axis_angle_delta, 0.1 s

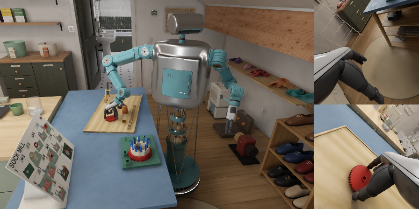R 268 -438 22, 0 0 -100, 28 -96 0, 51, tips 15 2 126, 15 92 127, 7 44 64. L 191 365 90, -14 -3 -99, -99 -5 14, 96, tips 15 12 123, 21 -106 124, 4 -106 125. Base. Camera 1375 311 794, -84 -30 -45, -34 94 1

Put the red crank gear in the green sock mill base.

right position: -0.1 0.1 0.6; rotation: 0.90 0.43 0.08 0.2; gripper: 3.6; thumb: 0.1 1.2 0.0; index: 0.0 -1.4 0.1; middle: 0.0 0.1 -0.1
left position: 0.0 0.0 0.0
base: 0.0 0.0 0.0
